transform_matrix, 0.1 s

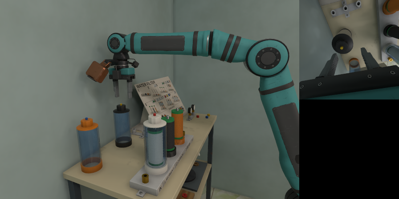R 762 264 248, -1 0 -100, -98 -17 0, 62. Camera 119 827 421, 64 -74 -23, -76 -65 -3
matrix: 0.173 -0.985 -0.005 0.762 -0.985 -0.173 0.003 0.264 -0.004 0.005 -1.000 0.248; gripper: 0.062

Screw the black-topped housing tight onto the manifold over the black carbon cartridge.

matrix: 0.334 -0.942 0.000 0.786 -0.942 -0.334 -0.003 0.263 0.003 0.001 -1.000 0.233
